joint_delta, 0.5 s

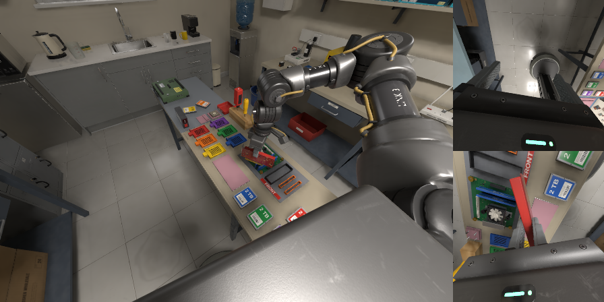R joints 106 45 -116 120 -72 2 123, 450 -308 202, 0 0 -100, -64 77 0, 17. L joints -30 140 34 102 -73 39 135, 479 416 438, 0 0 -100, 0 -100 0, 110. Torso joints 868. Base. Camera 122 -30 699, 59 -25 -77, -39 -92 0

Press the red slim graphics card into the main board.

R483537490407503507449483 L501500501501500500501500 B500500500
